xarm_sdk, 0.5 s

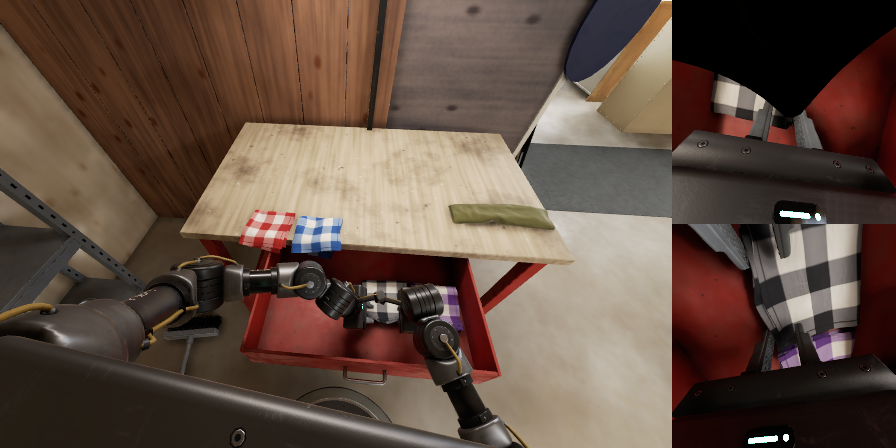R 427 -126 705, 21 2 -98, 97 10 21, 30. L 417 -32 702, 23 -45 -86, -97 -10 -21, 30. Base. Camera 126 14 1458, 63 12 -77, 18 -98 0
right.set_servo_cartesian([426.7, -126.4, 704.5, 168.1, 0.1, 95.8])
right.set_gripper_position(233)
left.set_servo_cartesian([417.4, -31.8, 702.0, -166.3, -27.3, -90.5])
left.set_gripper_position(231)
base.move(0.0, 0.0, 0.0)

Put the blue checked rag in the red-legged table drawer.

right.set_servo_cartesian([405.6, -128.5, 705.5, 168.1, 0.1, 95.8])
right.set_gripper_position(257)
left.set_servo_cartesian([396.7, -34.4, 704.1, -166.3, -27.3, -90.5])
left.set_gripper_position(254)
